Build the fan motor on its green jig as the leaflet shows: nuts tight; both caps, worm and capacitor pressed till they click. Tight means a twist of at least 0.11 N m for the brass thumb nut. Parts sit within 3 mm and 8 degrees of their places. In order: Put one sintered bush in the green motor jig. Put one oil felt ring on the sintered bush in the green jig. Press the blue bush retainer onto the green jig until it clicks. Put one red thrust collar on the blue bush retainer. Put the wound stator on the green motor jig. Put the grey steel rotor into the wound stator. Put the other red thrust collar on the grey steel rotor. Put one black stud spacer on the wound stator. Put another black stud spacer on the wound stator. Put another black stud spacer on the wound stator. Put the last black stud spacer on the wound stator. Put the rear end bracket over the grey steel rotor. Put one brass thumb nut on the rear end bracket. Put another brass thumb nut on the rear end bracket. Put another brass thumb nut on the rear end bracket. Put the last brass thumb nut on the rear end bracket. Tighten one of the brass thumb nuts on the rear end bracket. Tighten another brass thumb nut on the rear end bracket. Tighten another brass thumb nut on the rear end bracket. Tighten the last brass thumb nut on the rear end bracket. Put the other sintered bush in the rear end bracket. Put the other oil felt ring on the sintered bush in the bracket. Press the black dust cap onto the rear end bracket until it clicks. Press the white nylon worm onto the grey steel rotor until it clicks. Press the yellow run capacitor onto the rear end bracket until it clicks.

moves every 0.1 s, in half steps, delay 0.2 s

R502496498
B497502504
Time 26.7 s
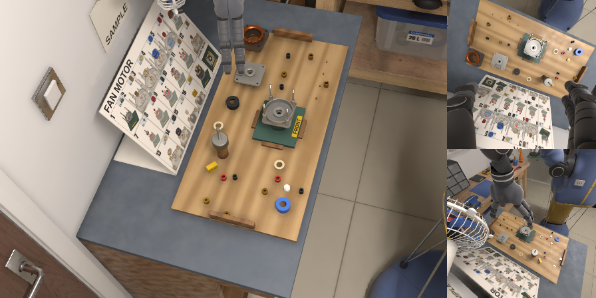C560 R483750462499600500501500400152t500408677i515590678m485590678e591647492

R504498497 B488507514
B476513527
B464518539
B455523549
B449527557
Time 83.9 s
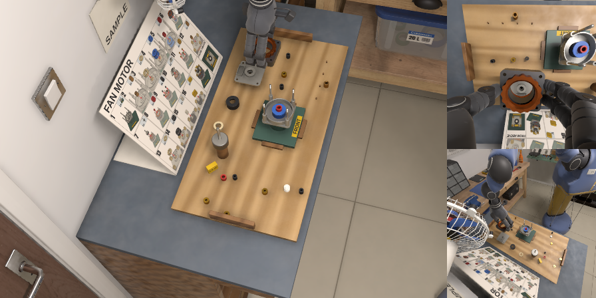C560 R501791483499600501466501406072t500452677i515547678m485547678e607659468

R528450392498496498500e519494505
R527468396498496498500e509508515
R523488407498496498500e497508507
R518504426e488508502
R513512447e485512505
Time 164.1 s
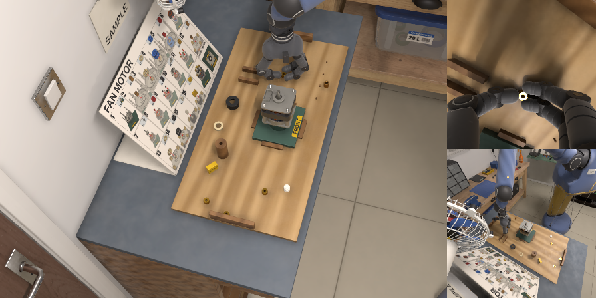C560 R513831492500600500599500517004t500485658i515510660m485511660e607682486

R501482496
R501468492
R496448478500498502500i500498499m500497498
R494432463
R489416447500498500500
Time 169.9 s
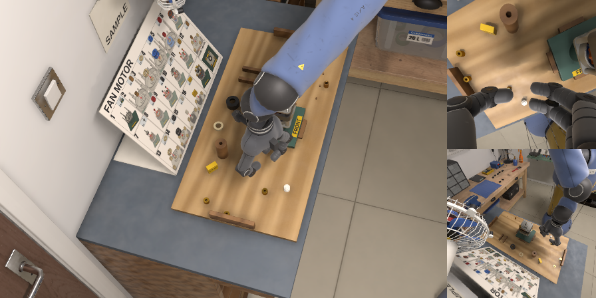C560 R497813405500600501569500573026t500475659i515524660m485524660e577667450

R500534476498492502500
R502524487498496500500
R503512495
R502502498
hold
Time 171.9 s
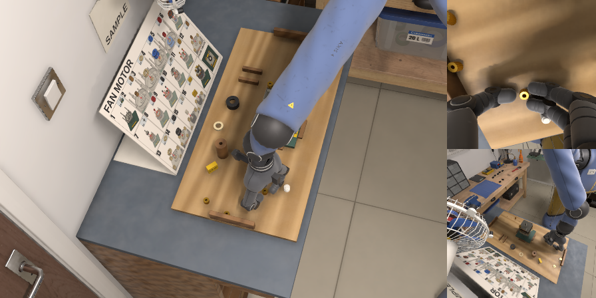C560 R496831396499600500562500578015t500481659i515518660m485518660e568676448

Rt500503500i500495500m500495500
Rt500504500i500495500m500495500
Rt500504500i500495500m500495500
Rt500501500i500495500m500495500
Rt500500499i500499499m500499499
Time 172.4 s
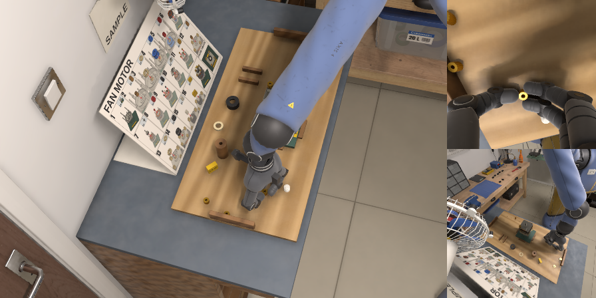C560 R496831396499600500562500578004t500485659i515511660m485511660e568676448

Rt500501498m500499498
Rt500502498
Rt500504499i500498499m500498499
R502494500
R502482500
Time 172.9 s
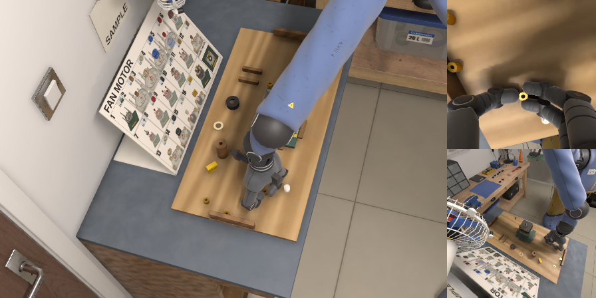C560 R496831396500600500562500578003t500485658i515510660m485511660e568676448

R502466500t500502499m500497499
R505448507
R512432520500504500500
R520420545500508500500
R528414566500512500500
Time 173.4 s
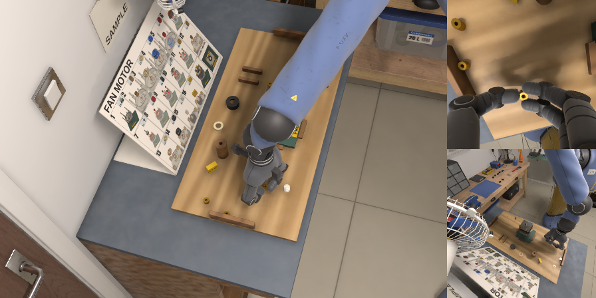C560 R497821399499600500563501578002t500486658i515510660m485510660e574671451

R529412576500514500500
R532412578502514500500
R530414578502514498500
R532418578502514498500
R532436580502514498500
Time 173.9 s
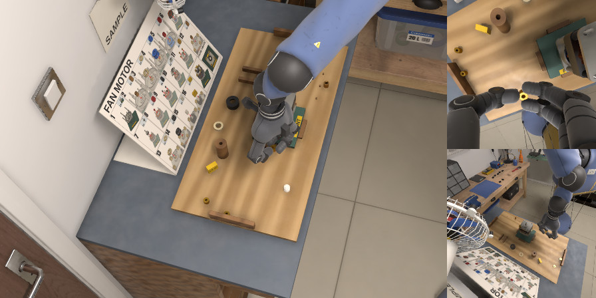C560 R504799418498600499572502570002t500486658i515510660m485510660e596663464

R532458578504514497500
R526482567504512497500
R521498551502510500500
R514510534502506500500
R510514521
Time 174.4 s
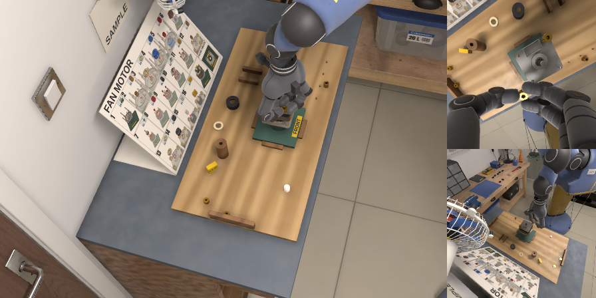C560 R512790436499600499579502561002t500486658i515510660m485510660e610662472

R505508507
hold
hold
R504504499
R504512501
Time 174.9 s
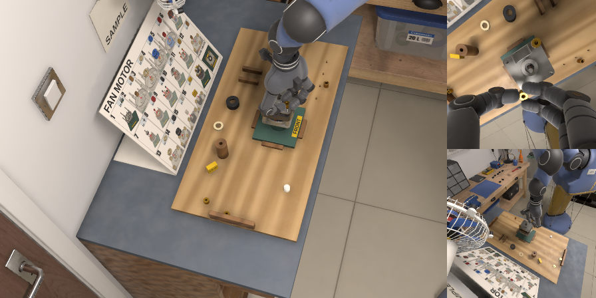C560 R513792439499600500580501560002t500486658i515510660m485510660e611663473

R504514501
R504512499
R504508499
R502506500
hold
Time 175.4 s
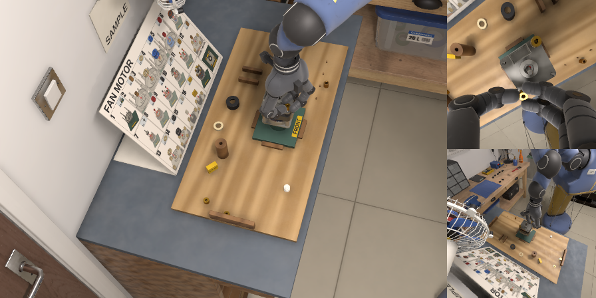C560 R513796439499600500580500560002t500486658i515510660m485510660e610664474

R502498498
hold
hold
Ri500499500
Rt500501500m500499500
Rt500499500i500501500m500501500
